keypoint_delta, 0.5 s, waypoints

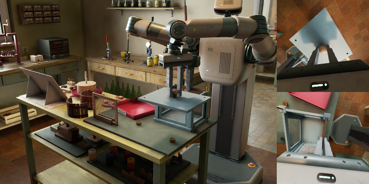R 265 435 1400, 0 100 0, 64 0 77, 7. L 145 356 1082, 0 100 0, -93 0 -38, 32. Base. Camera 611, 0 31 95, 100 1 0

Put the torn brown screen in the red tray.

R488333504507500507499499497 L500498501516501505485501492 B500500500
